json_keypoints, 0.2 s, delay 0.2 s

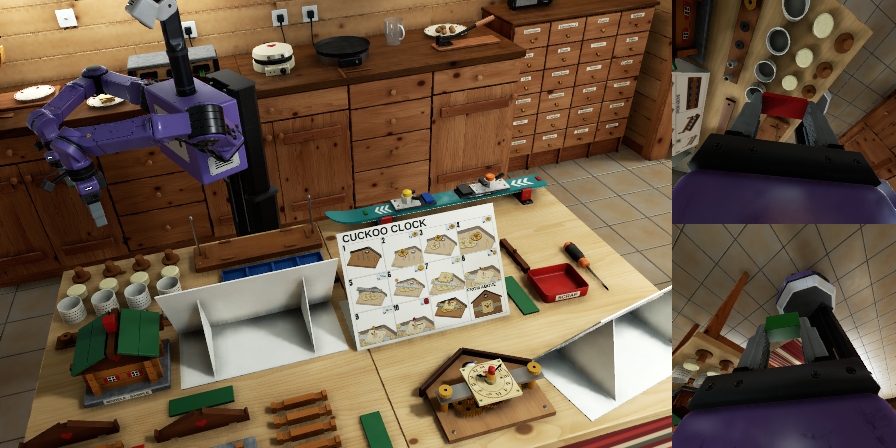R 408 -269 156, -13 16 -98, -78 -63 0, 43. L 470 256 284, 0 0 -100, -10 -99 0, 57. Base. Camera 707 1659 1078, -48 -67 -57, -78 62 -6
{"right": {"points": [424.0, -288.8, 273.6, 432.4, -249.6, 156.3, 383.5, -288.8, 156.4]}, "left": {"points": [470.8, 255.9, 404.2, 466.2, 217.7, 284.2, 474.2, 294.6, 284.3]}, "base": [0.0, 0.0, 0.000]}

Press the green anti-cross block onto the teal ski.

{"right": {"points": [424.7, -287.6, 274.3, 429.0, -251.6, 156.9, 388.0, -284.6, 157.1]}, "left": {"points": [470.9, 257.0, 404.1, 466.9, 223.6, 284.1, 473.8, 290.5, 284.1]}, "base": [-10.7, 0.6, -0.123]}
